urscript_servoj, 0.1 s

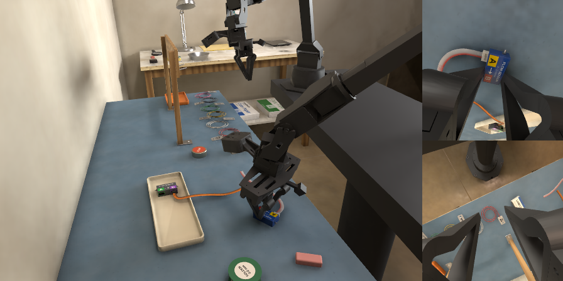R joints 40 20 77 12 82 41, 384 -141 184, -12 16 -98, 5 99 16, 37. L joints 28 22 110 6 37 -23, 433 259 17, 14 -15 -98, 73 69 0, 24. Camera 564 725 418, -7 -89 -45, -99 10 -4
servoj([0.7018, 0.3537, 1.3431, 0.2093, 1.4381, 0.7124]) # right
rq_move(112) # right
servoj([0.4845, 0.3778, 1.9227, 0.1059, 0.6523, -0.4095]) # left
rq_move(162) # left

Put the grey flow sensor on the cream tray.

servoj([0.4845, 0.3730, 1.9268, 0.0815, 0.6507, -0.3161]) # left
rq_move(200) # left
